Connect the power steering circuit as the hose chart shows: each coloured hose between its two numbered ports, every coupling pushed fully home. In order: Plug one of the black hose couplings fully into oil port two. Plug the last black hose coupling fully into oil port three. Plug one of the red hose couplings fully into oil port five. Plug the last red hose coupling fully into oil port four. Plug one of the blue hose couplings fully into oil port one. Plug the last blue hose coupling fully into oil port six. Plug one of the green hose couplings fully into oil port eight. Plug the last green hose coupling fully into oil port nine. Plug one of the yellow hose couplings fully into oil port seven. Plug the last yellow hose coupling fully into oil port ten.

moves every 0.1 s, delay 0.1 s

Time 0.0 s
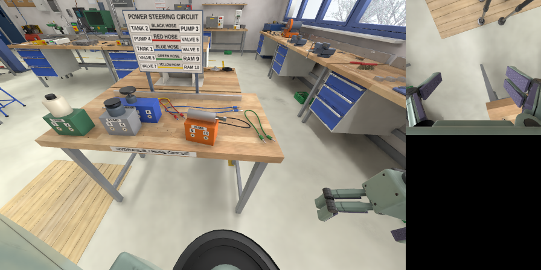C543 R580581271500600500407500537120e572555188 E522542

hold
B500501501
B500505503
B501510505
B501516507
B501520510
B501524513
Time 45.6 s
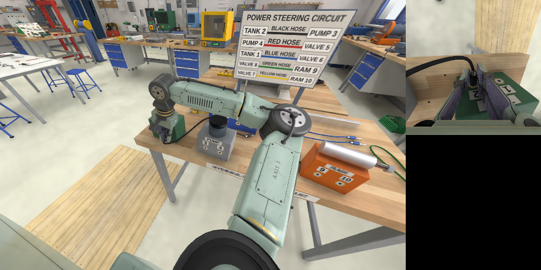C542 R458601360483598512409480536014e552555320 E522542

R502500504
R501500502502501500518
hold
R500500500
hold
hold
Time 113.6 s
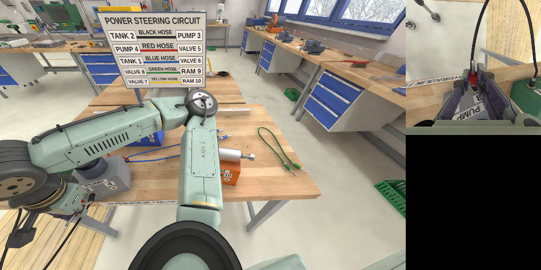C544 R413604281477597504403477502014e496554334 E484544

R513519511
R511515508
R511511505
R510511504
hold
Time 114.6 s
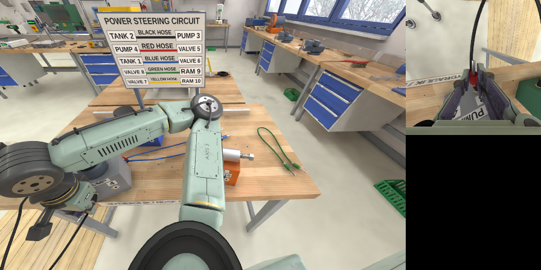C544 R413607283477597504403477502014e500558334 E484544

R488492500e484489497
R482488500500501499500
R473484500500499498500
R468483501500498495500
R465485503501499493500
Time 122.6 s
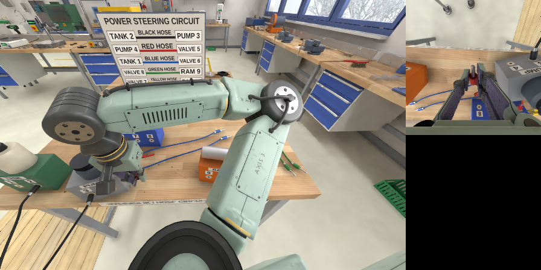C544 R449590298499599514400500492014e535539317 E484544

R456501471508496501500e422494523
R452500478508497501500e422493513
R454500483507497502500e430498507
R458503486507497502500e439499501
R464508489506497502500e450501498
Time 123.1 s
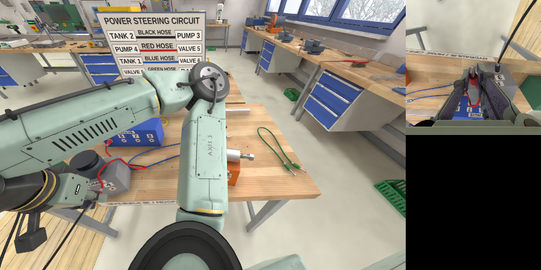C544 R426590284497596528401501486014e496535326 E484544

R468512490505497502500e454510499
R474513491504498502500e463511499
R480512492502498501500e474505497
R488506495501498501500
R494503497
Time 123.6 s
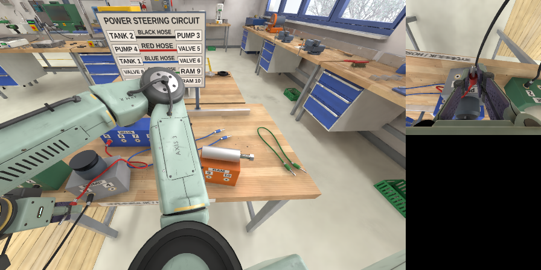C544 R411596279495593537401501484014e474537325 E484544

hold
hold
R499500499
hold
hold
R510500503495501500500
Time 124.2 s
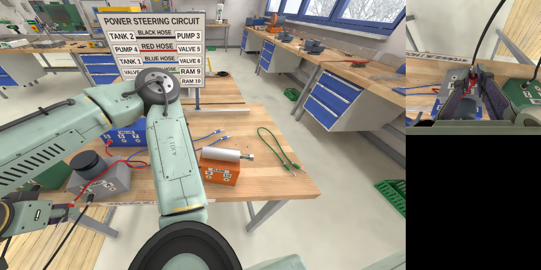C544 R409597279494593537401500483014e472537324 E484544

R523499506491503499500
R533499510488504499500
R537499512486504498500
R539499513485505498500
R540499514486505498500e562520505
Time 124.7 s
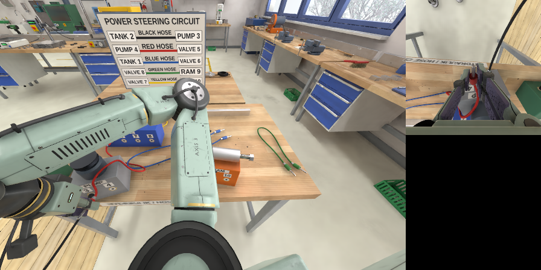C544 R424596283497598519401499489014e489546331 E484544

R538500517488505498500e564509496
R535501520490504498500e562505490
R530503524494502499500e555504487
R528505528497501499500e548508487
R525506529e542502484
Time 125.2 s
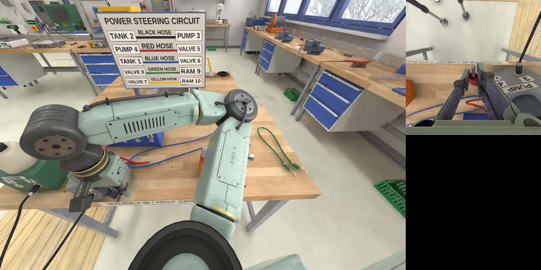C544 R442597293499600503400499495014e521552329 E484544

R523506529e537500483
R525507530e532506485
R524507530e532505483
R520506526e527497482
R515504521e520495485
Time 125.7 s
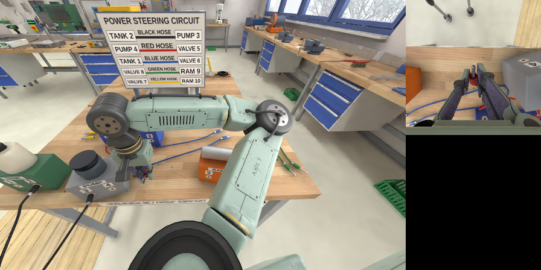C544 R454600308500600501400500496014e541555320 E484544

R508502512
hold
hold
hold
hold
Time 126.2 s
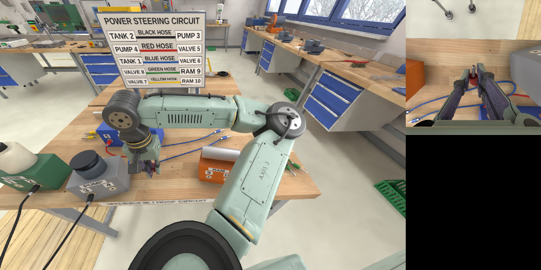C544 R457601313500600502400500496014e546554316 E484544

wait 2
R502508503500501500500
R504517506
R505522508
R505523507500501500500
R504521505
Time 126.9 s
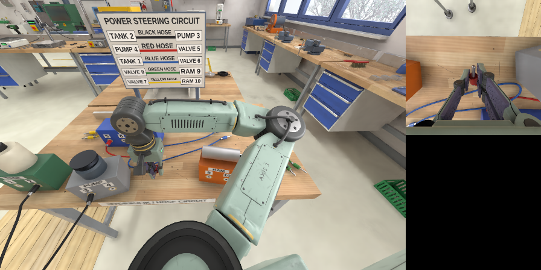C544 R458607315500600502400500496014e548558316 E484544

R503520503
R502517502
R501514501
R500508501
R500503500500500500539
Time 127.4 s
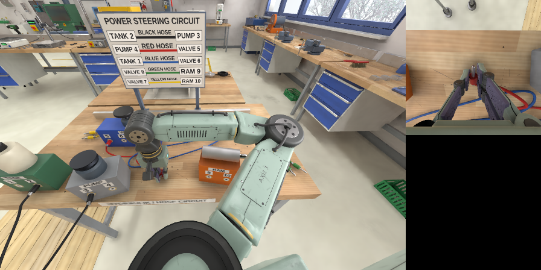C544 R460617317500600502400500497014e550564316 E484544

R500500500500500500500
hold
hold
hold
hold
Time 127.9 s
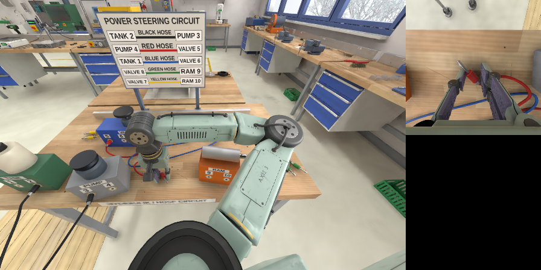C544 R460617317500600502400500497034e550564316 E484544

hold
hold
hold
hold
hold
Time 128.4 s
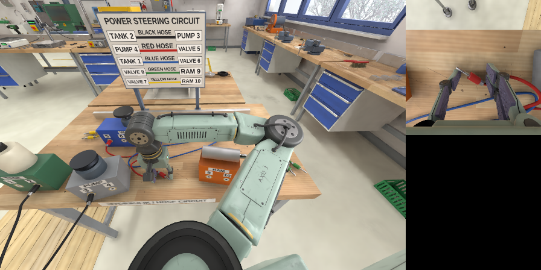C544 R460617317500600502400500497053e550564316 E484544

hold
R500500500500500500540
R500500500500500500540
R500500500500500500540
R500500500500500500540
R500500500500500500537
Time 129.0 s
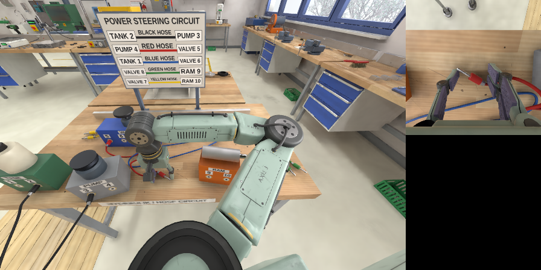C544 R460617317500600502400500497063e550564316 E484544

hold
hold
hold
hold
hold
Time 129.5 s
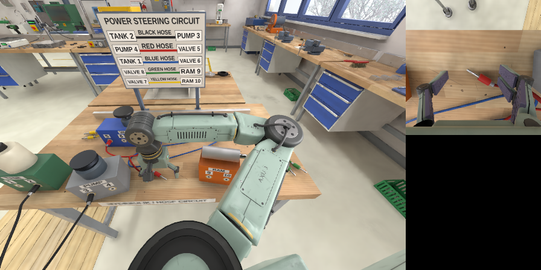C544 R460617317500600502400500497100e550564316 E484544

R500495500
R500486500
R500479500
R500476501e497485498
R500476500
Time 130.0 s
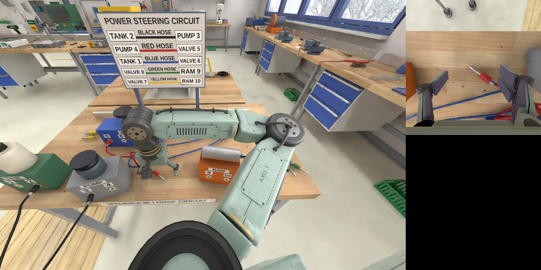C544 R460612317500600502400500497100e550562316 E484544

R500478500
R500484500
R500493500
hold
hold
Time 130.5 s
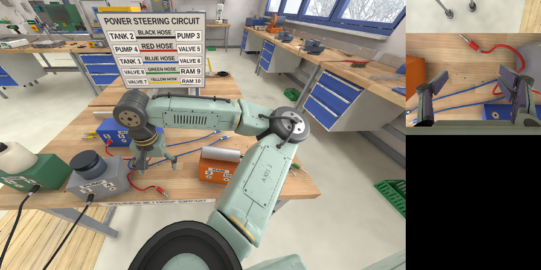C544 R460602317500600502400500497100e549557315 E484544

hold
R499499499500493500492
R499498499500484500478
R499498498500475500500e500500500
R500498497501469500467e502494497
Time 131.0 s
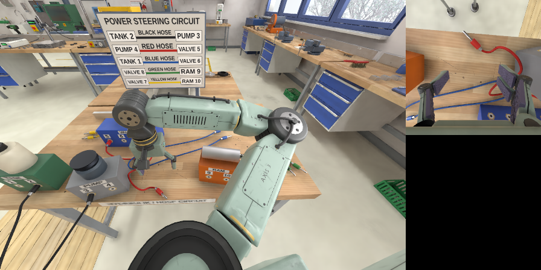C544 R460602316500600502401500486095e549558316 E484544

R500497496501465500500
R499497496500464501470e500505501
R498498497500463500500e501495498
R499497497500464500479e501492497
R499496496500462500500
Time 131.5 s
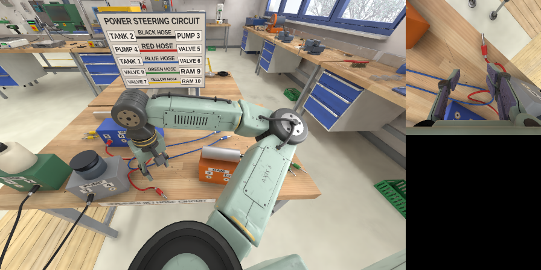C544 R459601314498600502429500430052e549557315 E484544

R499497496500462501491e500507502
R499498496500462501500e500497498
R499497496500463501496e501494497
R499496496500464500500e498501502
R499497497500463500500e498498501
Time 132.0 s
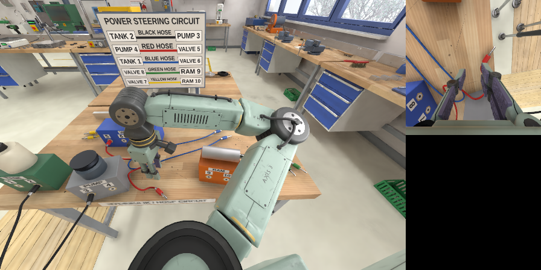C544 R459599312496600500491499400033e549557315 E484544

R499497497500462501500e497502502
R499497496500463501500e499500501
R499498496500463501500e498499501
R499499496500463500500e498494500
R499499496500462500500e497496501
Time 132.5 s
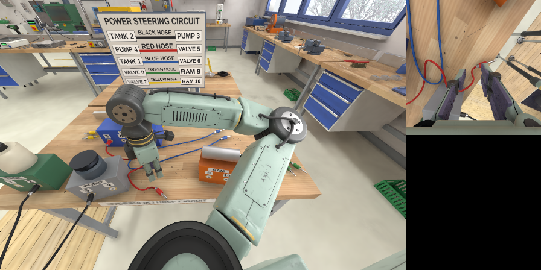C544 R458597310496600497557500418033e548557316 E484544

R499499496499463500500e497495501
R499499496499463500500e497497502
R499500497500463500500e497495501
R499500497500462500500e498497502
R499500496499462500500e495502505
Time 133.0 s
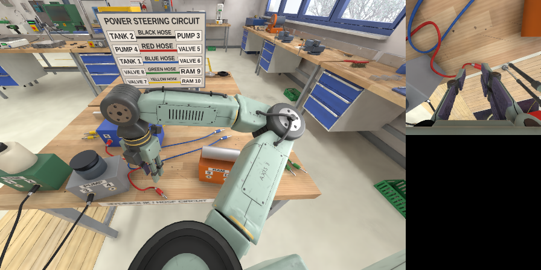C544 R457597308499600495596499474033e546555317 E484544

R499500496499463500500e497498503
R499501496499463500500e497498503
R500501496499463500500e496494501
R499502497499464500500e496497502
R499502497500466500500e498491499
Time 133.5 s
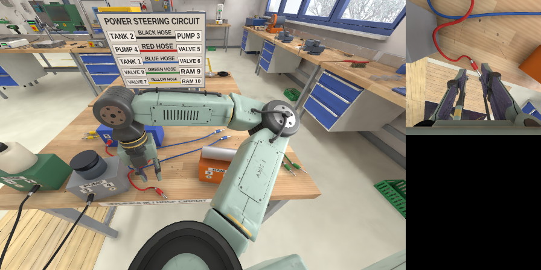C544 R457597306503600494591500542033e544553318 E484544

R499503497500470500500e497496501
R500507498500481500500
R500512499500490500500
R500510500
R500504500500499500500
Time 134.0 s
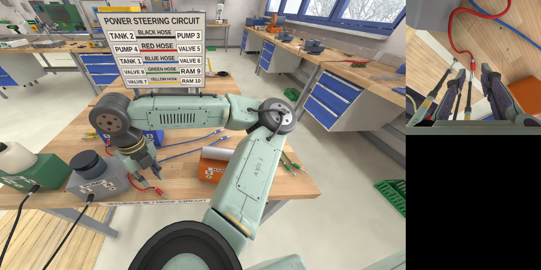C544 R457600305506600496563500577033e542554319 E484544

hold
hold
hold
R499510499500499500500
R499521499e503508502
R500526500
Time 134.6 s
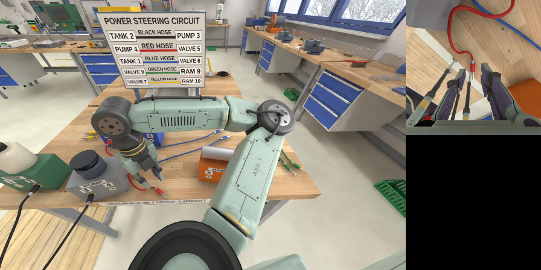C544 R457603305506600496562500578033e542555320 E484544

R500525500500500501500
R499524499500499501500
R500522499500499500482
R500513499e501505501
Re502498499
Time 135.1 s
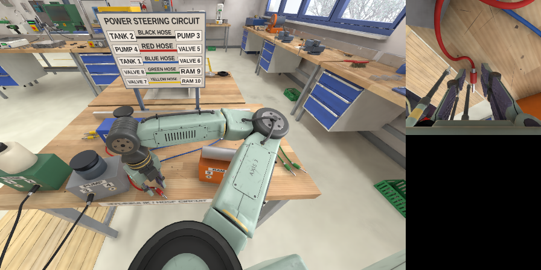C544 R457616305506600495561500579033e542562321 E484544

hold
hold
hold
hold
R500502500
R501503499
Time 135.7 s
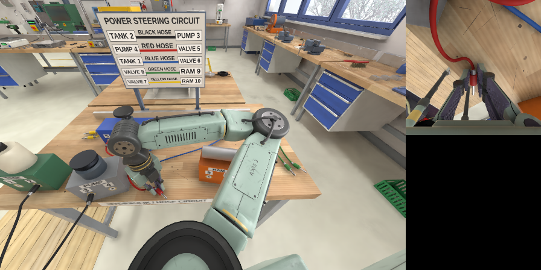C544 R457617305505600496561500579016e543562321 E484544

hold
R500502500500500500492
R500502500500500500492
R500501500500500500492
hold
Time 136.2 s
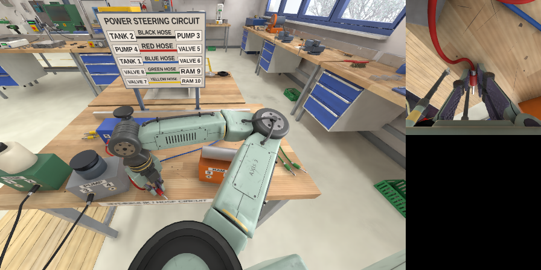C544 R457618305506600496561500579015e543562321 E484544

R500500500
R500490499500501500500
R499479499500504500500
R497477497501514500500e497481497
R494482495501524499500e495475497
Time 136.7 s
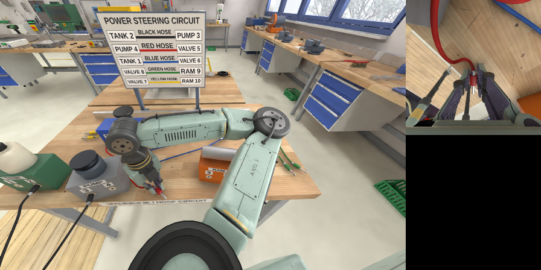C544 R457613304505600496563500578015e543560321 E484544

R492487493501531499500e492474497
R490490493501534499500e492474496
R490491492501536498500e491476497
R491491492500536498500e490490502
R491493492500535499500e491496504
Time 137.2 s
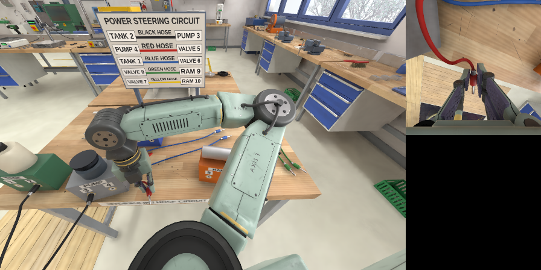C544 R452606301505600495595496532015e538546319 E484544

R492496493500532499500e491503506
R493497494500527498500e492501505
R494499495500522499500e493496501
R494500495500522499500e494501504
R494500494499526499500e494502504
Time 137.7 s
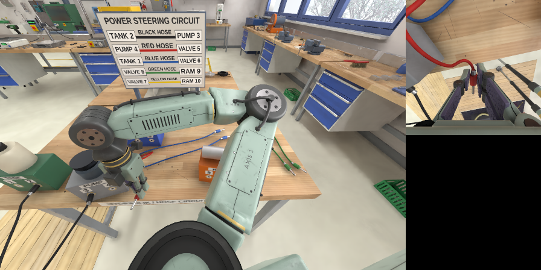C544 R448604297505600493597494478015e534545321 E484544

R492500493499530498500e493502505
R492500492499534498500e493502504
R492500491498536499500e496498500
R492500490498536499500e497500501
R492500490498536499500e496500501
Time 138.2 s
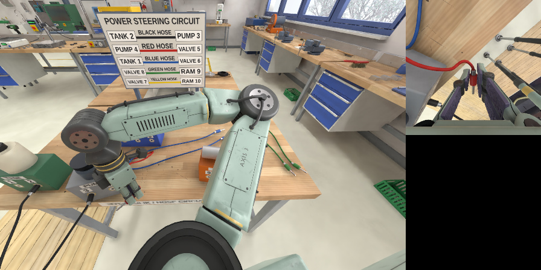C544 R444604293502599489570490429015e531546323 E484544

R491500491498536499500e496505504
R491499491498537499500e496501502
R491500491498537499500e496504503
R491500491498537499500e498496499
R492500491497536499500e499496499
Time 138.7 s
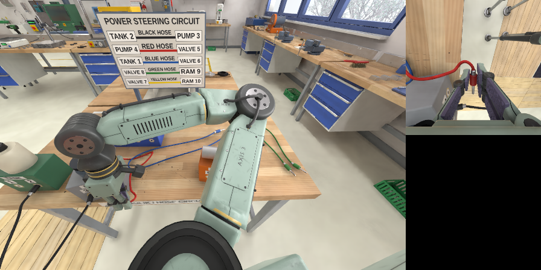C544 R439604288495599486509487401015e528547324 E484544

R492499491497537500500e499497499
R491500491498537501500e498501501
R491501491498536501500e496502502
R491501491498536501500e494505504
R492501491497536501500e494500502
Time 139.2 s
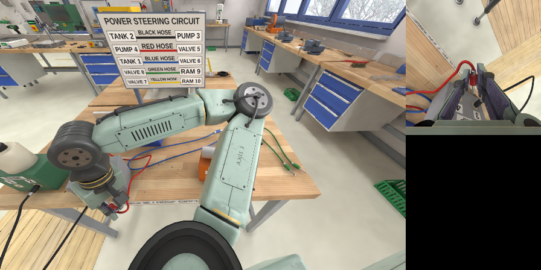C544 R435604283486598488446483418015e527546324 E484544

R492503491498535501500e492498503
R493506495498530501500e491497501
R493508499499523501500e492502504
R494510504499514501500e493513507
R496511507500505500500e496515507
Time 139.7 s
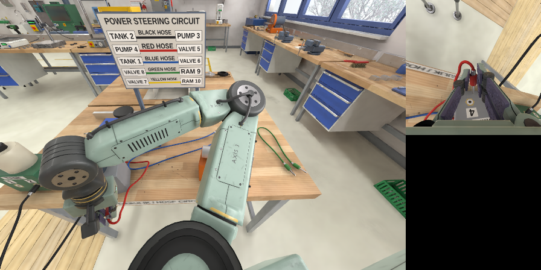C544 R430607280480598495410479461015e522546326 E484544

R498509506
R499504503
hold
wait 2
R499499501500501500500
R498499503500502500500
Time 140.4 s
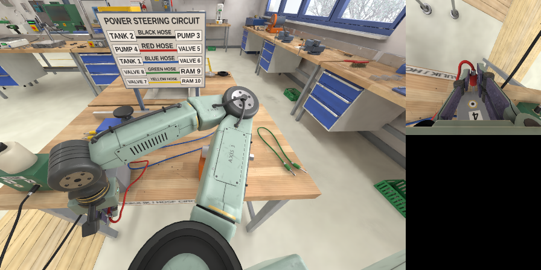C544 R429610282479598496409479465015e521550328 E484544

R498499505501503501500
R498499506
R497499505502502500500
R497499505502503500500
R497499505
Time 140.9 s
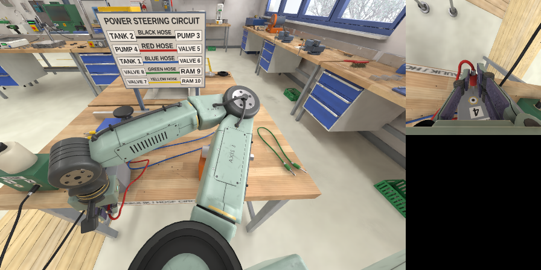C544 R428610284478598498407479468015e521549328 E484544

R498498506501502501500
R498499505
R498500505
R498500506
R499500506
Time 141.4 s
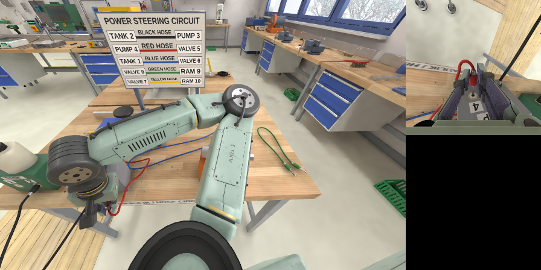C544 R427609287478597500407479471015e521548328 E484544

R499500506
R498501507
R497501509
R498501507500501499500
R499501506
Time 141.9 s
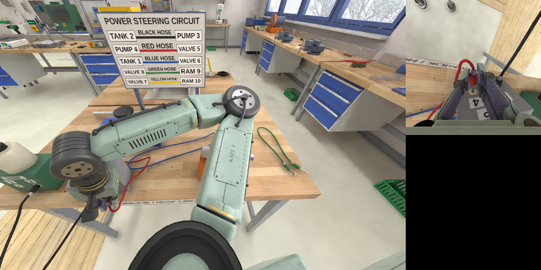C544 R426609290477597501407478471015e522549328 E484544

R498501508
R498501509
R498501508
R498501509
R497501510
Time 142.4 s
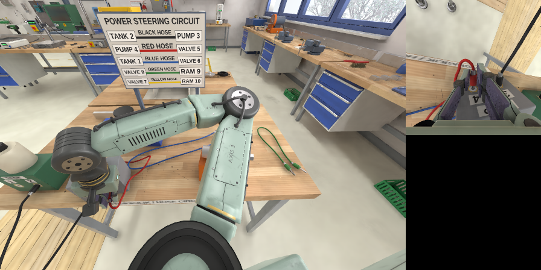C544 R425609292478598500407479471015e522550328 E484544

R497501512
R497502512
R497502512
R497502511e502499500
R497502510e502496499
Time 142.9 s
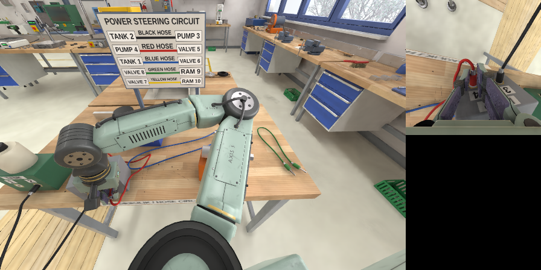C544 R424609295478598499407479471015e522551328 E484544

R500501501500500500500
R500501501501501500500
hold
hold
hold
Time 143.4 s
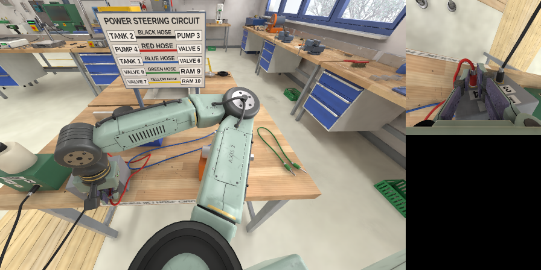C544 R424609295478598499407479471015e522550328 E484544

hold
R500501501501501500500
hold
R501501500501501501518
hold
hold
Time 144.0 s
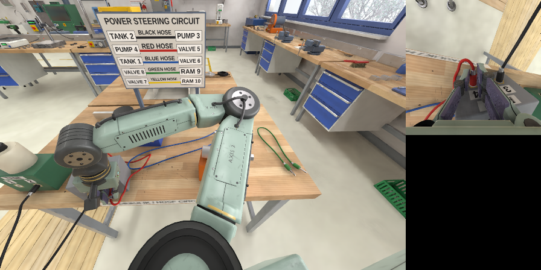C544 R424609295478597500407479471015e522550328 E484544

R500501499
hold
hold
R501498500
R504487498
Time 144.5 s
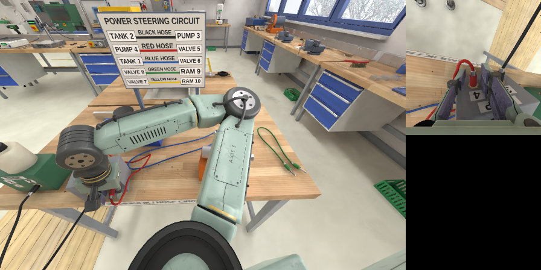C544 R424609295477597500407478472033e523550328 E484544

R507475497
R511466499500501499500
R516461504500504499500
R521462514500508499500
R524470522500510498500
